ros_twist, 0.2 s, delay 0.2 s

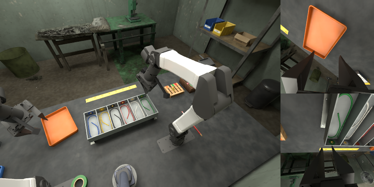R 319 -254 935, 33 20 -92, -38 92 6, 27. L 346 306 908, 31 -8 -95, -49 84 -23, 75. Camera -88 -31 1443, 61 -26 -75, -39 -92 0

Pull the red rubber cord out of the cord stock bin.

right_twist: {linear: {x: -0.052, y: 0.125, z: 0.000}, angular: {x: -0.52, y: -0.16, z: 1.89}}
right_gripper: {position: 0.013}
left_twist: {linear: {x: 0.000, y: 0.000, z: 0.000}, angular: {x: 0.00, y: 0.00, z: 0.00}}
left_gripper: {position: 0.075}
